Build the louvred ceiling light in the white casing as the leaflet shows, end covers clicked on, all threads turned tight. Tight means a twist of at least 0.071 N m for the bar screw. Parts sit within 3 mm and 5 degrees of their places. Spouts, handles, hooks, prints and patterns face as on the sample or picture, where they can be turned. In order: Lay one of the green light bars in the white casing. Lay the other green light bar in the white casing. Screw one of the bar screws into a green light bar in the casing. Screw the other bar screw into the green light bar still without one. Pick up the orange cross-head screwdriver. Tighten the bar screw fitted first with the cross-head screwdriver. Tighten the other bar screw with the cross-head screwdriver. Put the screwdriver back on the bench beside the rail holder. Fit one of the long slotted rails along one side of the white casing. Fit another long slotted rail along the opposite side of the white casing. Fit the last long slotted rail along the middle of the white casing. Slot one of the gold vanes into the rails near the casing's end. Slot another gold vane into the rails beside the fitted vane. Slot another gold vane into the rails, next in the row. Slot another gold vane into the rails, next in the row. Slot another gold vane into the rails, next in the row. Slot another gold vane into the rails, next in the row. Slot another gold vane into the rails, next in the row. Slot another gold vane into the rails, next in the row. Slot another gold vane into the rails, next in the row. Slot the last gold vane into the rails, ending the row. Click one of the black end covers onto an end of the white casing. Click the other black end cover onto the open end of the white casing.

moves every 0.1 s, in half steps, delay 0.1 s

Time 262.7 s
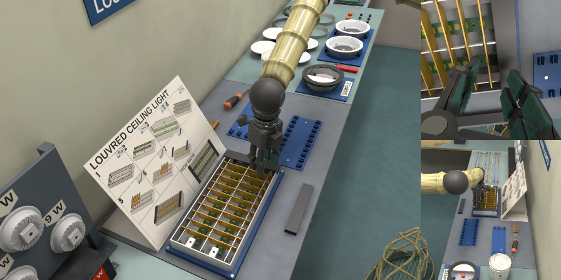C541 R525683425500600500582500557043e586576517

R523498463498536499505
R523500463498536499500
R523500463500538500500
R523500463500538500500
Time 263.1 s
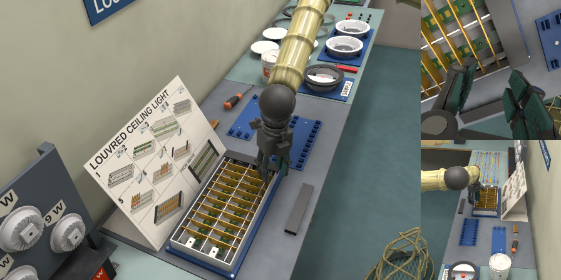C541 R530683416500600500596500529048e583573512

R524498461500536500500
R523498463498536499500
R523500463498536499508
R523500463500536500500
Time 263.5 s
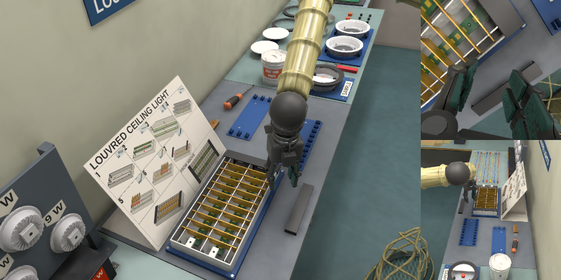C541 R535683409500600500600500505048e581571507

R523498463500536500500
R523498463500538500500
R523500463500538500500
R522500464500534500500
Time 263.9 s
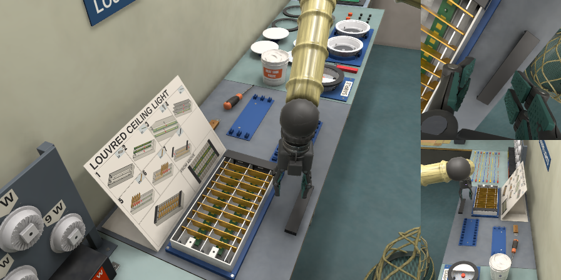C541 R541683400500600500596500473056e578568500

R520498468498532499500e489500479
R516498475498524499500
R509500485500514500500
R504500493500506500500
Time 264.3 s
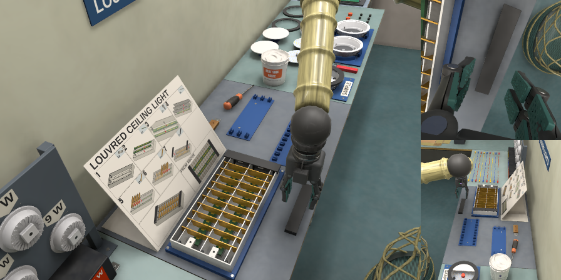C541 R544682395500600500590500457056e576567496

R501500498500502500500
R500500500
hold
R500502500
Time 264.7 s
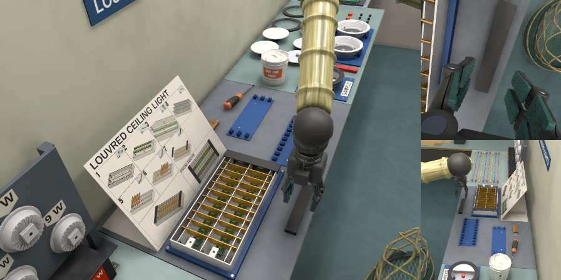C541 R544682394500600500589500455056e576567496

R503508507
R505518515500500500488
R506534525
R509548531
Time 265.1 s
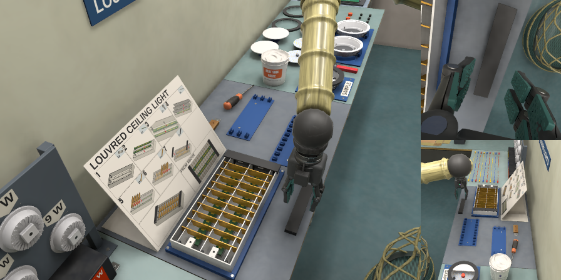C541 R545688398500600500589500455044e576569498

R506552525
R503546511
R501536503
R500526500
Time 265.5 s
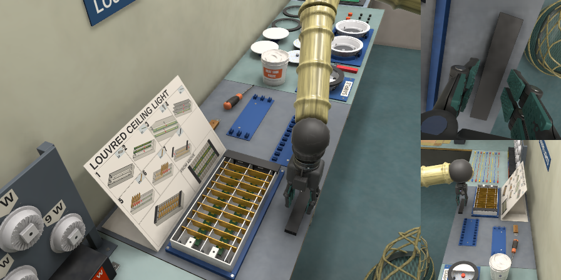C541 R546697401500600500589500455044e575575499

R500512500
hold
hold
R500500500500500500460
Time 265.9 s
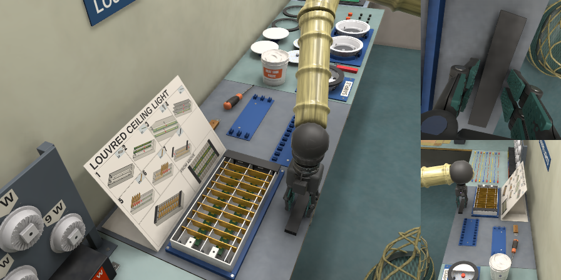C541 R546698401500600500589500455043e575576499

R500500500500500500460
R500500500500500500462
hold
R501498498
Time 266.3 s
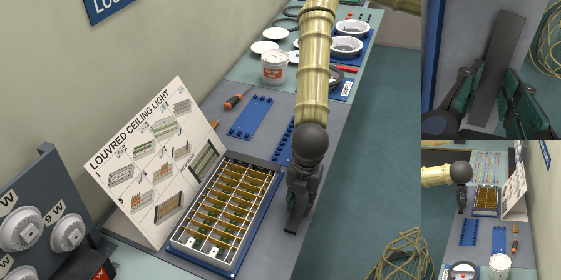C541 R546698401500600500589500455031e575576499

R501484498
R500466500
R500442500
R498426499500498500500
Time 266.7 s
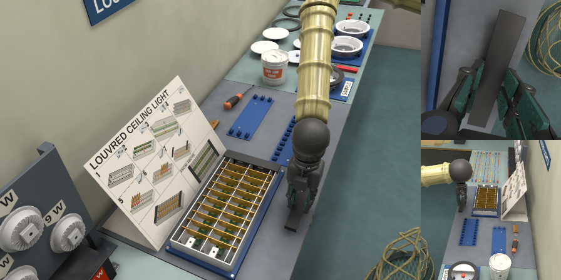C541 R546689401500600500589500455031e577571500

R484434492500486500500
R467452484500474500500
R453476480500468500500
R447492479500464500500e483522482
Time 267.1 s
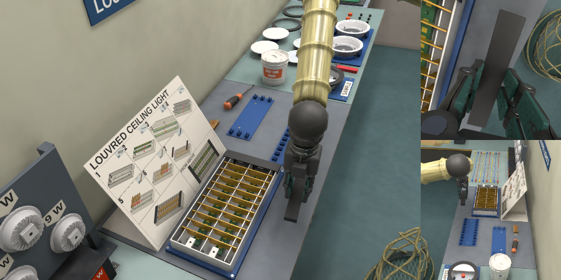C541 R538680397500600500596500474031e577567499

R447502479500462500500
R449502480500462500500
R450500478500464500500
R450498478501464503500
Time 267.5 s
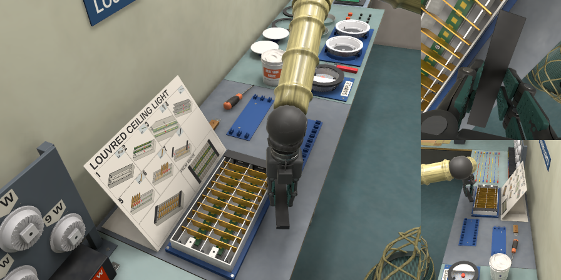C541 R527680393501600500600499502031e573572494

R449500480501462503500
R447500479500462500500
R448500477500462500500
R450500478499464502500
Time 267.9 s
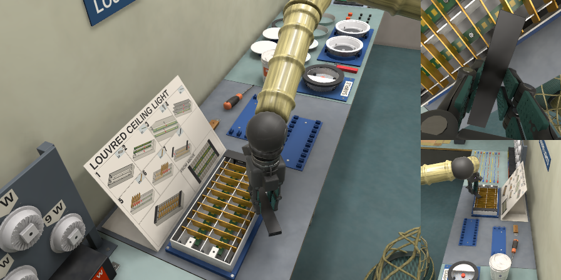C541 R515681388501600500595499530031e569577488

R450498478499464502500
R449498480502462501500
R449500480502462501500
R448500477499464502500
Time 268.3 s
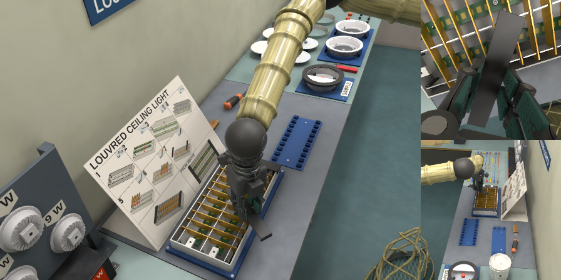C541 R506681384501600500585499553031e565582481

R449498480499464502500
R449500480501462503500
R450500478502462501500
R450500478500464500500
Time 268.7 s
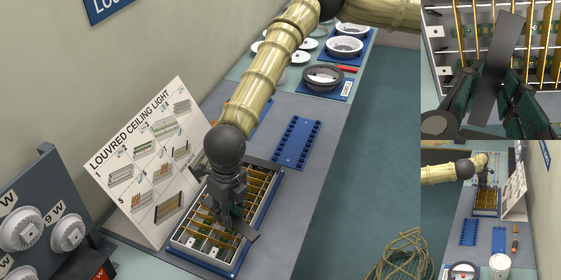C541 R493680379501600500564499577031e562587474

R452500479499464502500
R455502481499466502500
R466506486502476501500
R479512492502486501500
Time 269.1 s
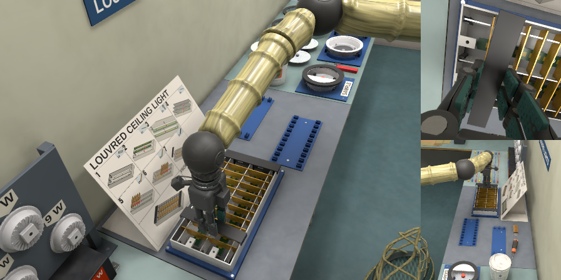C541 R485681376501600500547500588031e559592466

R493510496
hold
R501498498
hold
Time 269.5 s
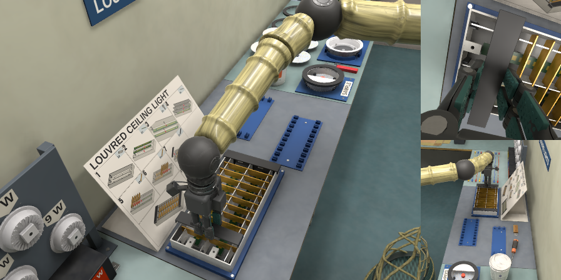C541 R484682375500600500545500589031e559593465

R499500497
R495502492
R489502479
R483504463
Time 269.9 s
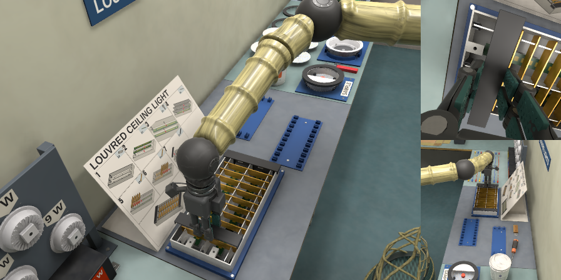C541 R483683373500600500545500589031e558593462

R478508456
R482518468
R492526486499500502500
R499524497
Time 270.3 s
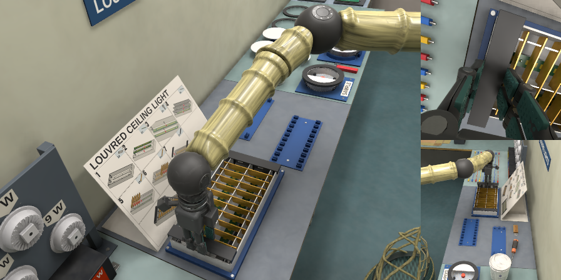C541 R479687366500600500545500589031e557597454

R500516500
R499508497
hold
hold
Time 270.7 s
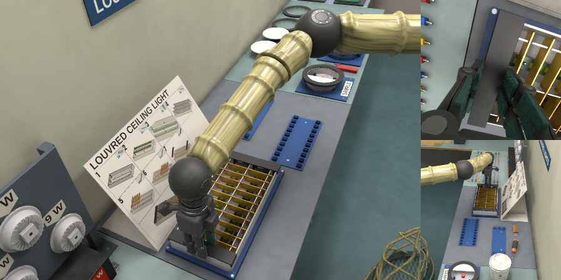C541 R479689366500600500545500589031e557599454

R501508498
R501516498
R499524497
R499532497
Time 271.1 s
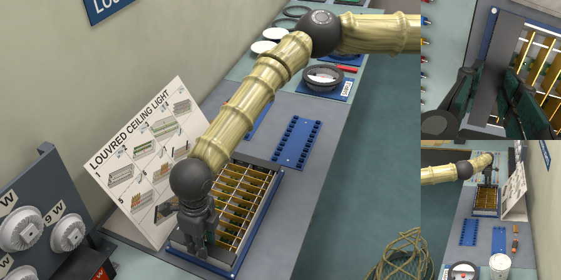C541 R479689366500600500545500589031e557599454

R499540497
R499546497
R499546497
R498544496
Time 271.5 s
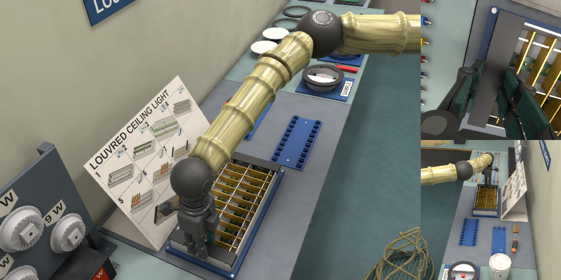C541 R479690367500600499545501589031e557600454

R498534496
R498522496
R498510496
R499500497
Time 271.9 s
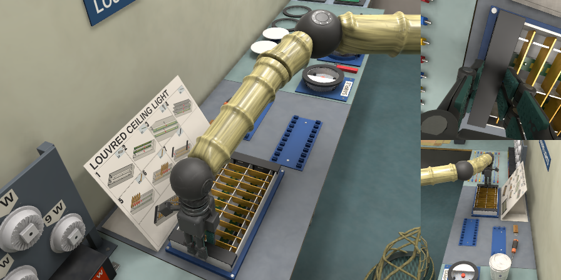C541 R479690367500600499545501589031e557599455

R498492496
R499488497
R498494499
hold
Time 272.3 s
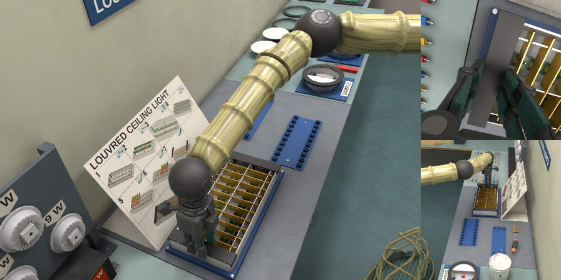C541 R479688366500600500545500589031e557598454

hold
hold
R502492501
R502488501
R500484500
